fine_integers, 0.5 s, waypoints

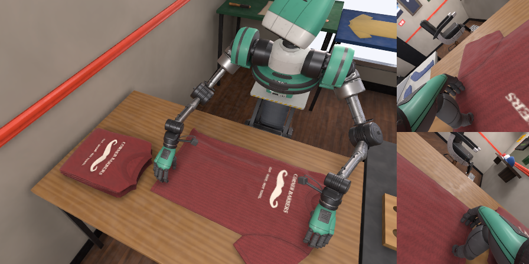R 657 -302 816, -1 0 -100, 100 0 -1, 57, tips 15 11 125, 21 83 125, 4 82 125, -13 83 122, -28 85 109. L 652 289 816, 0 0 -100, -100 -1 0, 57, tips 15 -11 124, 21 -83 125, 4 -83 125, -13 -83 122, -27 -86 109. Base. Camera 1127 102 1746, -59 -32 -74, -45 89 -3
65698,-30171,81603,-22181,-22173,40,5666,1473,1081,12459,2138,8250,12532,393,8245,12503,-1251,8334,12174,-2755,8504,10948,65186,28880,81620,22281,-22089,-21,5700,1500,-1086,12415,2102,-8281,12533,367,-8291,12511,-1250,-8320,12172,-2732,-8585,10931,0,0,0

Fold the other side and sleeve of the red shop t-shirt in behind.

65671,-30161,81055,-22143,-22137,99,5704,1485,1079,12460,2038,8264,12533,401,8283,12541,-1248,8351,12176,-2752,8502,10949,65202,28869,81051,22258,-22057,-141,5707,1492,-1210,12412,2099,-8284,12535,369,-8290,12514,-1247,-8239,12175,-2723,-8583,10932,-11,9,0
